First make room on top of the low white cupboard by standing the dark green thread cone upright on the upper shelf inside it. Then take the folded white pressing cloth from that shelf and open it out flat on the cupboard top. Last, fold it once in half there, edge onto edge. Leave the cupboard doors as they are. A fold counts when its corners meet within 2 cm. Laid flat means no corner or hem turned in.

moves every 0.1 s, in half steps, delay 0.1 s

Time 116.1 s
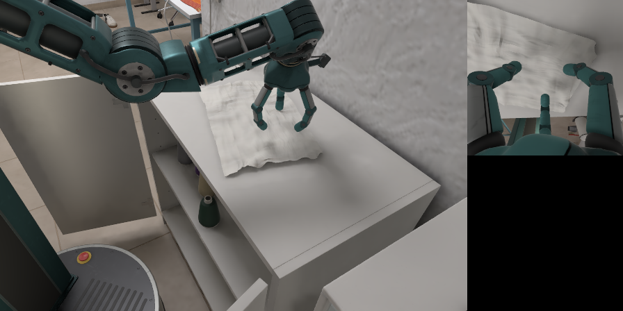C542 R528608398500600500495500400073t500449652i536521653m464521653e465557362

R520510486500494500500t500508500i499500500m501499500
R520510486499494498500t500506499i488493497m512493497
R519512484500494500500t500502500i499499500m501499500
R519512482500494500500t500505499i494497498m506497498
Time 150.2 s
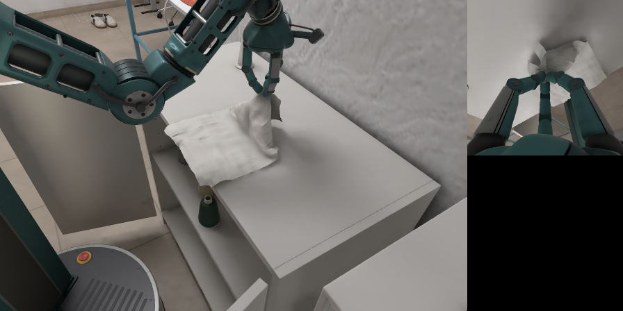C542 R518592406500600500433500426003t500491654i510506655m492505654e459574371

hold
hold
R527508515500506500500
R553518530500512500500
R564528535500510500500
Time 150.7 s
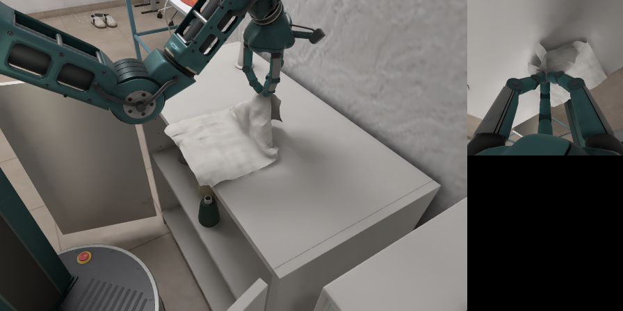C542 R520592407500600500432500427003t500491654i510506655m492505654e460573371

R558538533500506500500
R552544529
R546544523
R529528512
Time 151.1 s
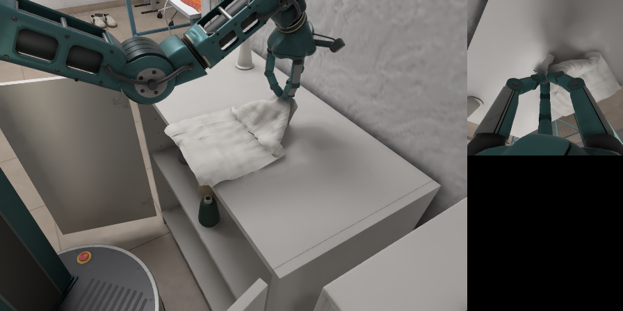C542 R532599414499600500428499430003t500491654i510506655m492505654e465565375

hold
hold
hold
hold
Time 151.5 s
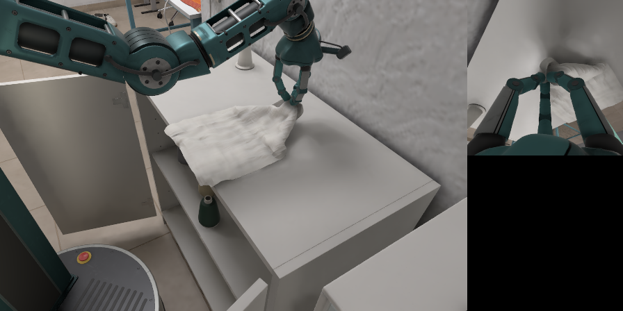C542 R536603415500600500428500430003t500491654i510506655m492505654e466563375

R475478486500498500500
R449454471500494500500
R432448460500490500500
R428458455500488500500
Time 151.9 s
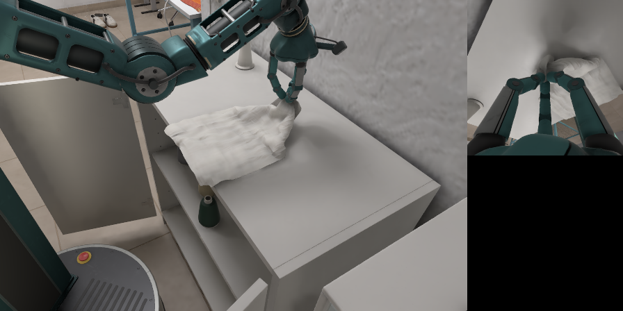C542 R529597412500600500430500428003t500491654i510506655m492505654e462569373

R426480454498486501500
R426502456499486503500
R432526460499490503500
R438542464
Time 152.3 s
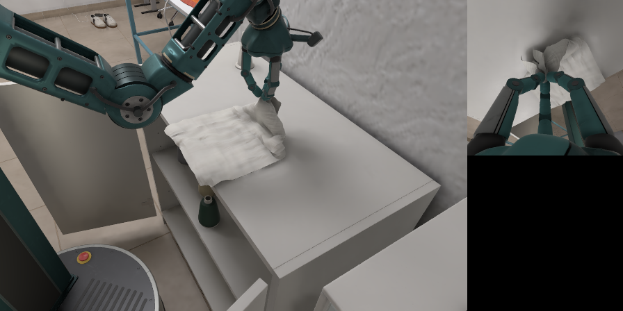C542 R516594404501600500437501423003t500491654i510506655m492505654e457577369

R444554467499498503500
R449556471
R455558473
R461552477
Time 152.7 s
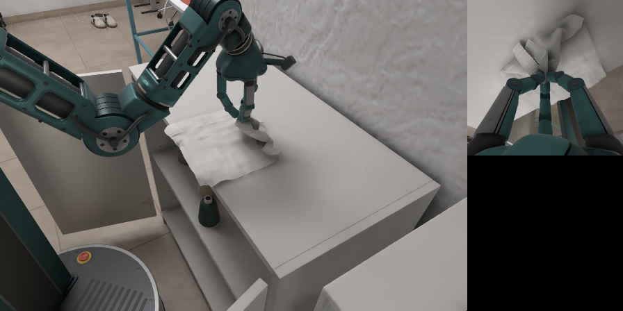C542 R504604397500600500438500421003t500491654i510506655m492505654e446588363

R475534486
hold
hold
R500500500
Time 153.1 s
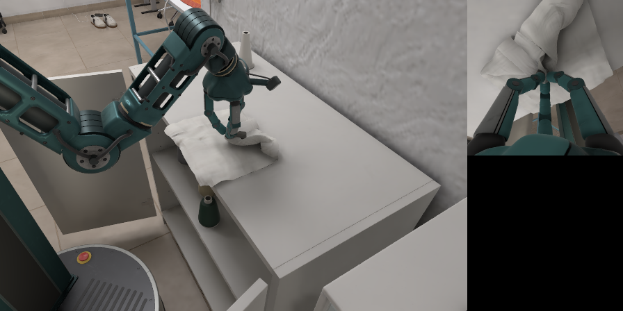C542 R499611394500600500438500421003t500491654i510506655m492505654e439593360

hold
hold
R488502492
R480504487
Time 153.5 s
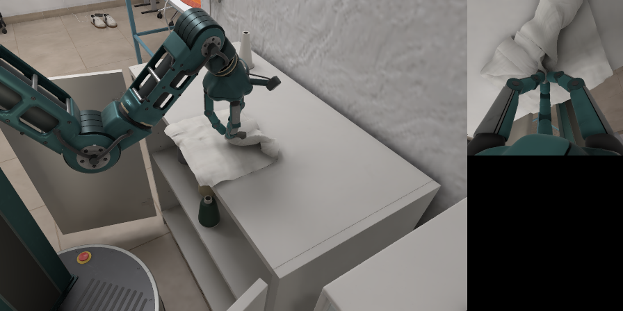C542 R498611394500600500438500421003t500491654i510506655m492505654e439593360

R483504490
hold
hold
hold
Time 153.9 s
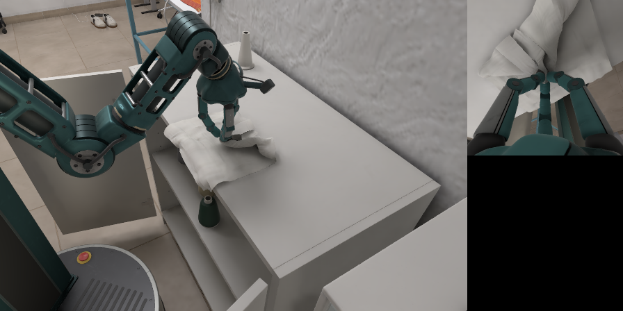C542 R495611392500600500438500421003t500491654i510506655m492505654e437595359

R500500500
hold
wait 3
R491498493
R482496488
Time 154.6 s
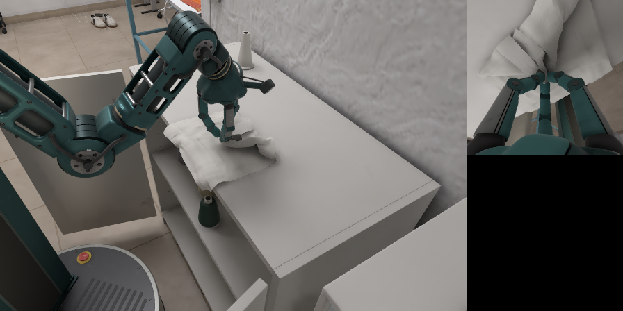C542 R495611392500600500438500421003t500491654i510506655m492505654e436595359

R484498491
hold
R500500500
hold
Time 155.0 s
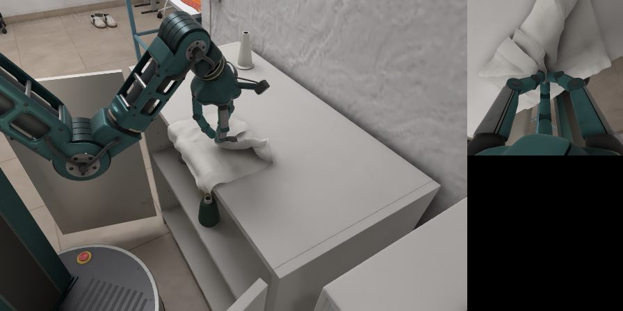C542 R493611391500600500438500421003t500491654i510506655m492505654e435596358

hold
hold
hold
hold
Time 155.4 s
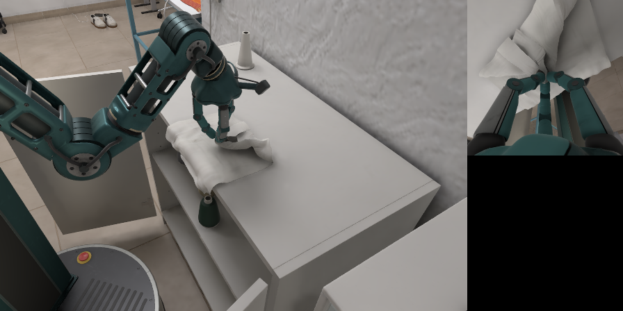C542 R493611391500600500438500421003t500491654i510506655m492505654e435596358

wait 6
Ri490494495
Rt500502497i495497496m503498496
Rt500493499i504502498m494503498
Rt500488498i508505498m490506498
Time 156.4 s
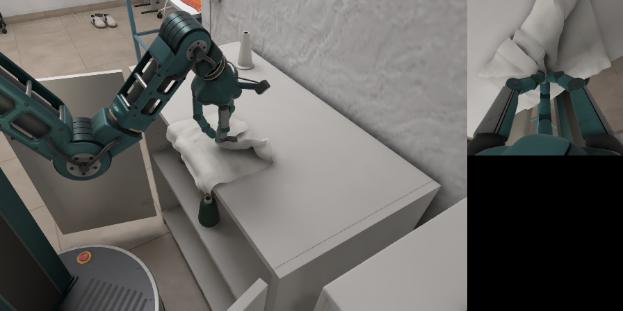C542 R493611391500600500438500421004t500491653i510506654m492505654e435596358

Rt500487499i509505499m489506499
Rt500492500
Rt500498500i503502500m497502500
hold
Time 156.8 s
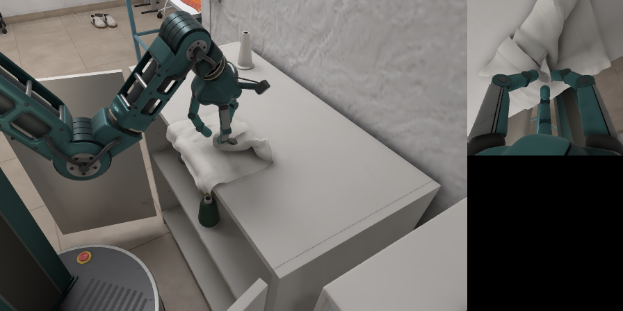C542 R493611391500600500438500421026t500478652i518510652m482511652e435596358

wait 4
R500498500
R500488500e500486500
R500470500e497470499
R500454500e500456500
R500446500e504452500
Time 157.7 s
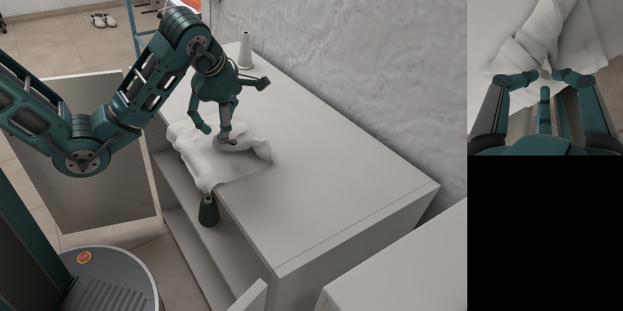C542 R493608391500600500438500421026t500479652i519511652m481511652e435593358

R500446500e505454502
R500454500e503456501
R500460500e500458500
R500460500e497458499
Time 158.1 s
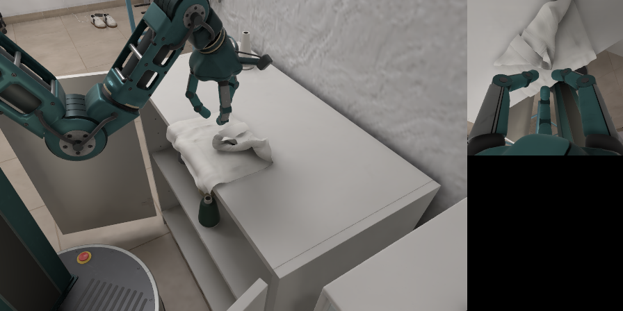C542 R493597391500600500438500421026t500479652i519511652m481511652e436583358

R497466499e492460497
R497482499e492474497
R500496500
hold
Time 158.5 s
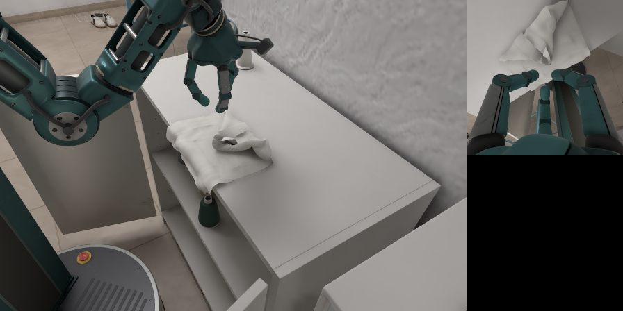C542 R493591391500600500438500421026t500479652i519511652m481511652e435575358

hold
hold
hold
Rt500491503i508505503m492505503
Rt500464505i531518505m469518505
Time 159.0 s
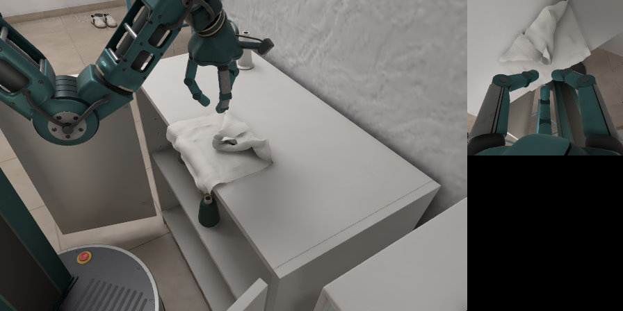C542 R493591391500600500438500421026t500479652i519511652m481511652e435575358

Rt500434496i557533496m443533497
Rt500431485i564537485m436537485
Rt500447479i550529480m450529480
Rt500472484
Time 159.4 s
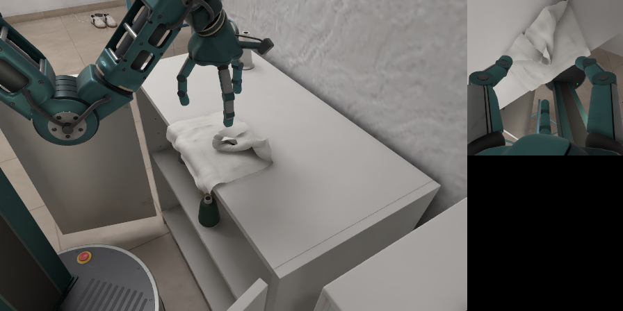C542 R493591391500600500438500421140t500419652i567539653m433539654e435575358

hold
hold
R503510501499486503500t500495495
R506522504500470504500t500499498
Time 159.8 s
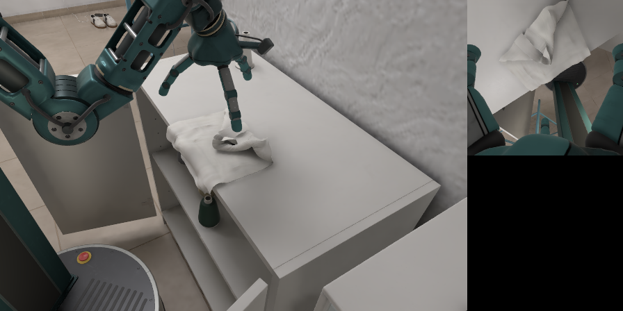C542 R493591391500600500438500421148t500393637i594554638m406554638e435575358

R507526506500464506500i500500499
R507526506499464507500
R506526504499464507500
R506526504499464507500
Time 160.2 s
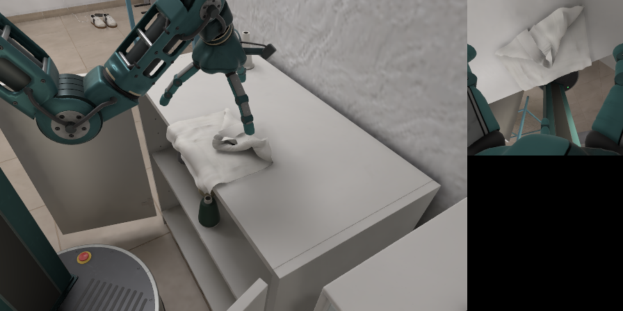C542 R494596392496600499458497409148t500391635i594554638m406555638e437574358

R507526506500464506500
R507526506500466506500
R507524506499466507500
R506522504499468507500
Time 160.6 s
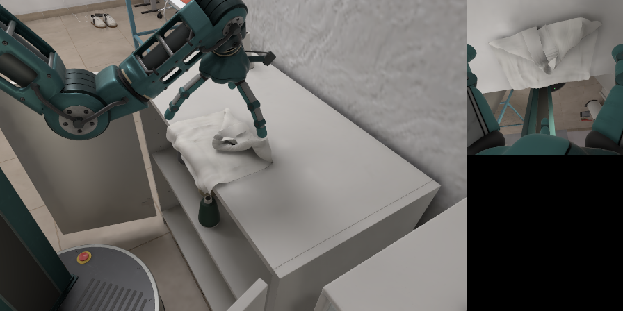C542 R495602393491600496486495401148t500391635i593554638m406555638e442571358

R503514503500478504500
hold
R500500500
hold
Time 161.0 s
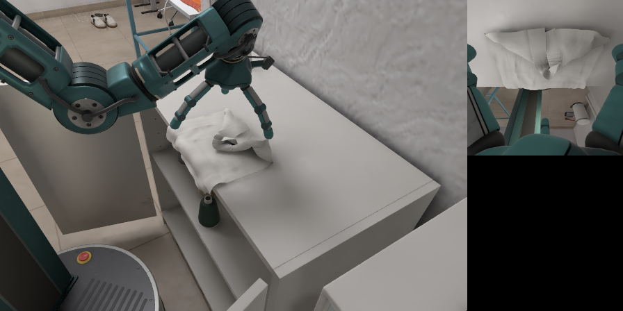C542 R496604393489599494499494400148t500391635i593554638m406555638e444570359

hold
Rt500503503i498499502m503498502
Rt500511509i492495507m510494507
Rt500519514i484491512m517490512
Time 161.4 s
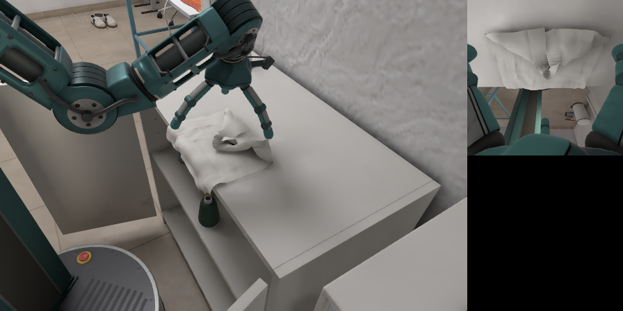C542 R496604393489599494499494400148t500393637i593554639m407554639e444570359

Rt500521514i482490513m518490513
Rt500516509i486492509m513492509
Rt500507504
hold
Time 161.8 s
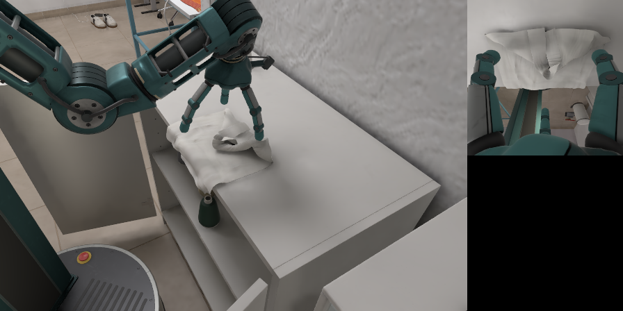C542 R496604393489599494499494400148t500415652i575543652m425543652e444570359

hold
R509500512500490500500
R519500520500478500500
R524500527499474498500
R522502523499476498500
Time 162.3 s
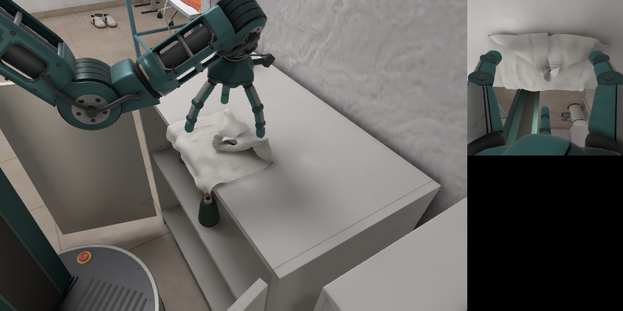C542 R499604396490599493509494401148t500416652i573542652m427542652e448567362

R512502514500484500500
R504500505
R500498500
hold
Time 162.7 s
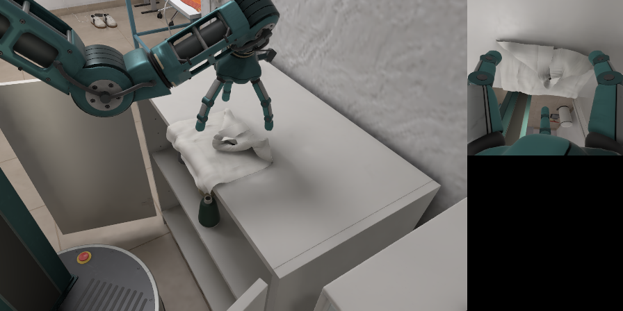C542 R501605399491599492518494402148t500416652i573542652m427542652e450565363

R500504500
R500524500499500503500
R499544498495500504500
R493538499497510503500
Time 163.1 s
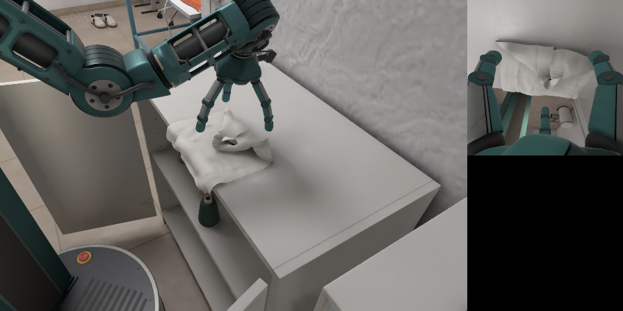C542 R501608398489599491518493402148t500416652i573542652m427542652e450565363

R485522500499522503500
R480510497500528500500
R478506498500530500500
R484508498500522500500
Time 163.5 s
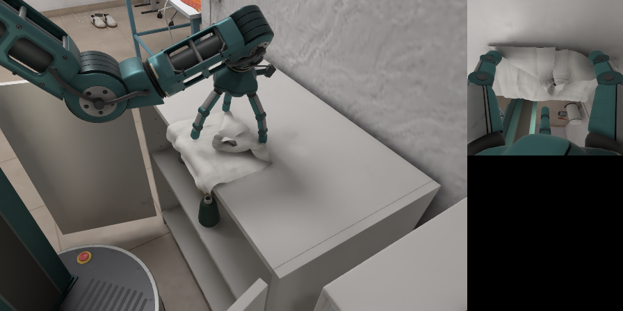C542 R498612398487599492506492400148t500416652i573542652m427542652e447568362

R493512499502510499500
R499518498501500497500
R502518499501496497500
R502512499
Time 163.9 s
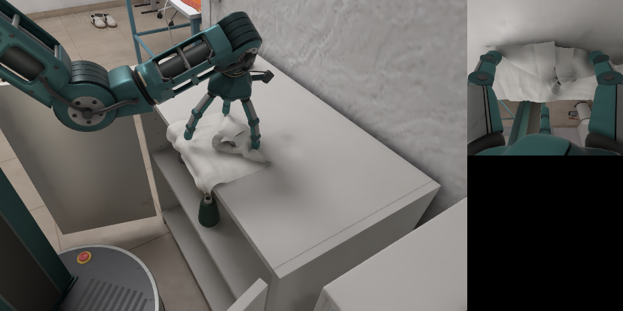C542 R496615398487599494496493400148t500416652i573542652m427542652e443570361

hold
R500502500
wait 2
Rt500501500
R491502495
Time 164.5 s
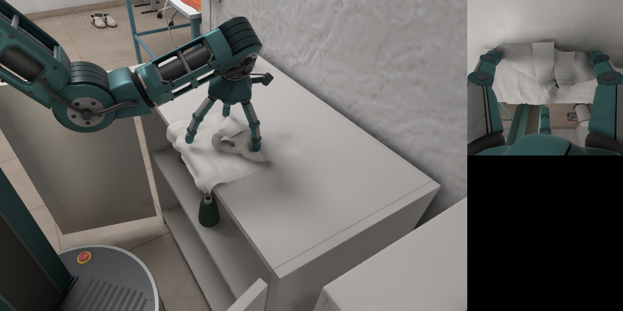C542 R497616398488599494497494400148t500415652i573542652m427542652e443571360

R475502486501498502500
R463502478
R457502474
R465502477
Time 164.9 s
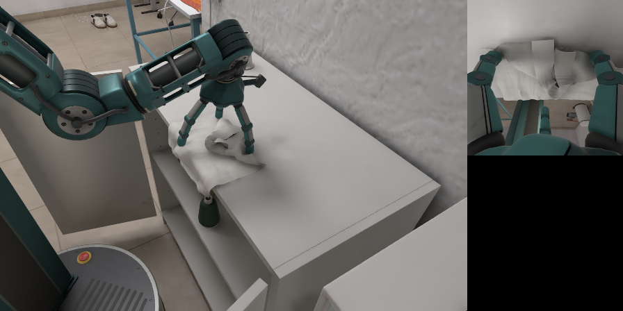C542 R491616395488599494498494400148t500416652i574543652m427542652e439573359

Ri498499500
Ri498499501
R500502500
Rt500500501i498499501
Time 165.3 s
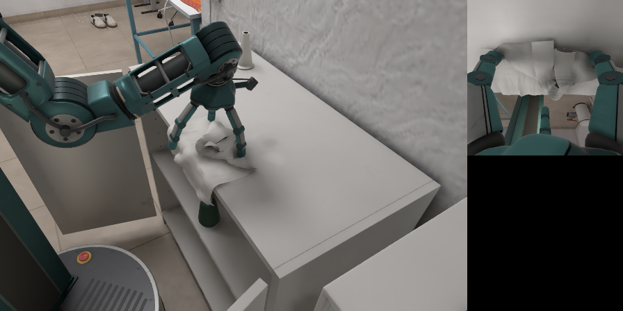C542 R488616393488599494498494400148t500416652i574543652m427542652e435575357

R500502500500498500500
hold
hold
R500502500
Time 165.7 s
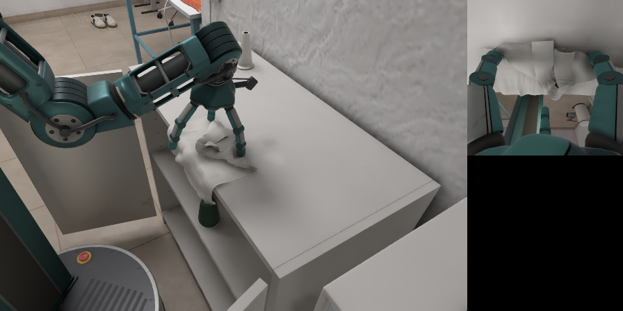C542 R488616393488599494499494400148t500416653i573542652m427542652e435575357

hold
hold
R483502490t500501500
R465502477t500501499
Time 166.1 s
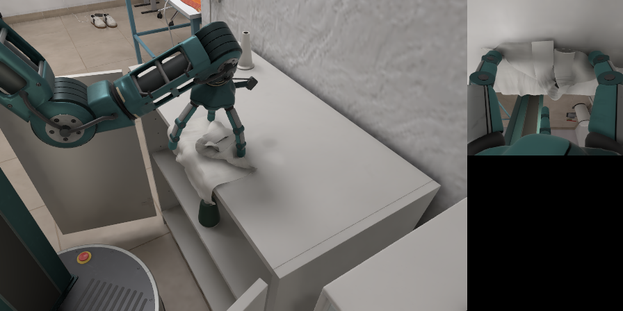C542 R487616392488599494499494400148t500415653i573542652m427542652e434576356

R455502473
R455502473
R455502473
R460502475
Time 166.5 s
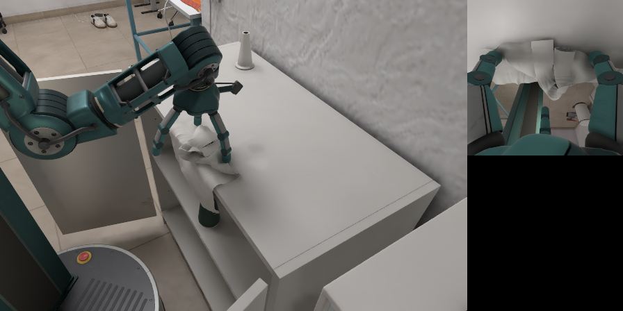C542 R478616387488599494499494400148t500416652i573542652m427542652e425580352

R474500484499498503500t500499501
R489500494
hold
R500502500
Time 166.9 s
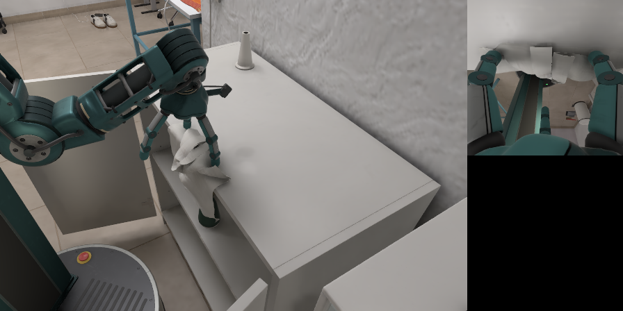C542 R474616385488599494500494400148t500415653i573542653m427542652e423581351

hold
hold
hold
Rt500501499
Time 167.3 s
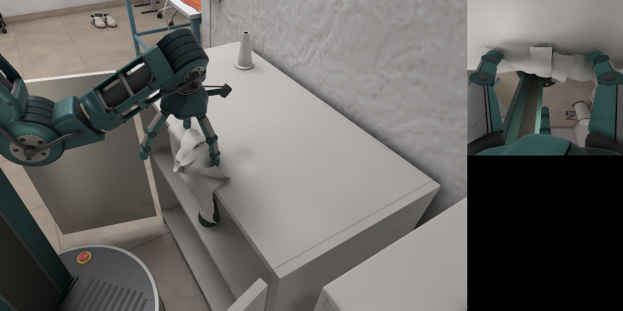C542 R474616385488599494500494400148t500415653i573542652m427542652e423581351

R499502498500500500500i500500501
R488504492503500497500
R480504487504500494500
R483504490
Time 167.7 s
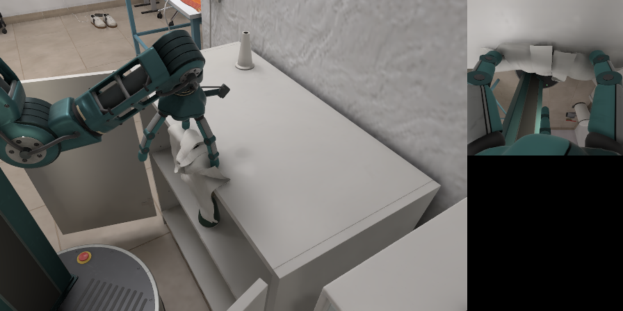C542 R473616384490599495500495400148t500416652i575543652m427542652e421581351

hold
Ri497498500
R500502500
hold
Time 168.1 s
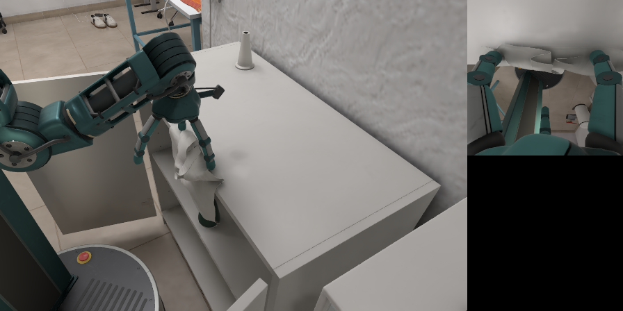C542 R472616383491599496500496400148t500416652i574543652m427542652e418582350

Rt500499501
Ri498499501
hold
hold
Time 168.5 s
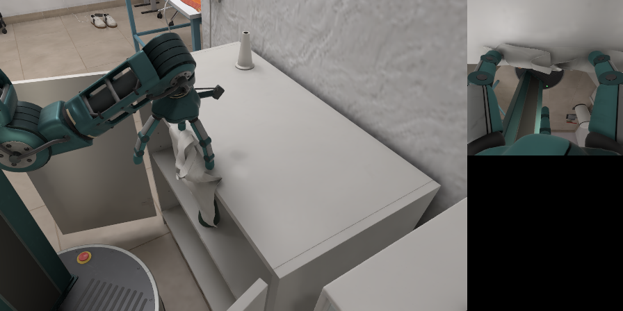C542 R471616383491599496500496400148t500415653i573542652m427542652e418582349

hold
hold
Rt500501500i499500501
hold
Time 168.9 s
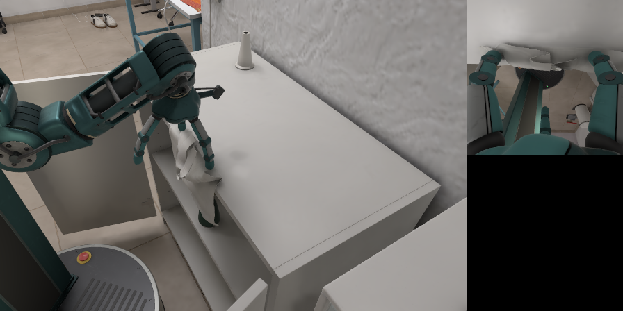C542 R471616383491599496500496400148t500415653i572542652m427542652e418582349

hold
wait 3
R494508496505500491500
R489512494512500480500
R484514491514500477500
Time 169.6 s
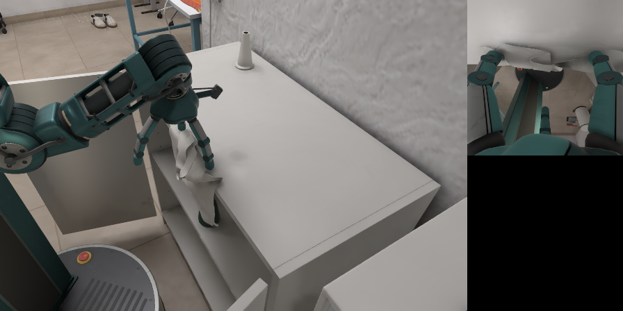C542 R471617383498600499500499400148t500415653i573542653m427542652e413583348

R486512491515500479500t500501500i499500500
R491508493509502486500
R497506497
R500504500500500500500
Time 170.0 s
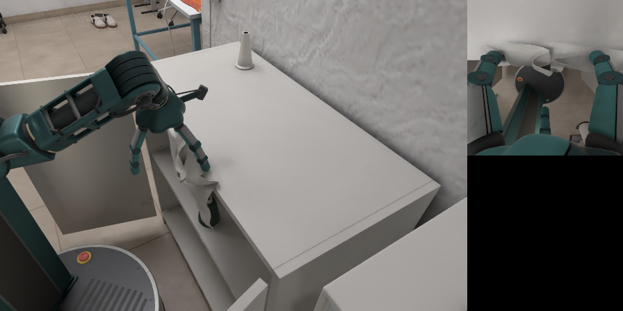C542 R469619382509599506499506400148t500416652i573542652m427542652e404584345

hold
hold
hold
hold
